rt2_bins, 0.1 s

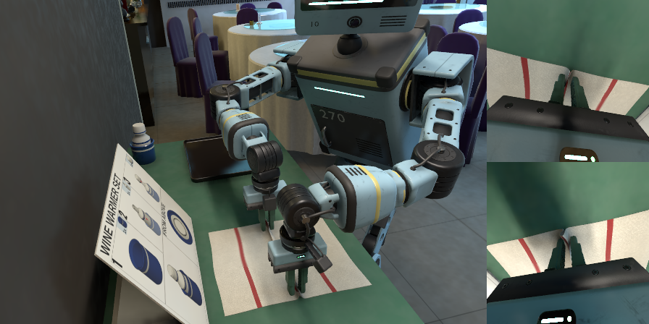R 530 24 13, -1 0 -100, -84 54 1, 12. L 654 218 13, 1 0 -100, 85 -53 0, 13. Base. Camera 1119 570 621, -61 -65 -46, -71 71 -6

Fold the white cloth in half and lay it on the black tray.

0 128 128 128 127 128 128 240 128 128 128 128 129 128 239 128 128 128
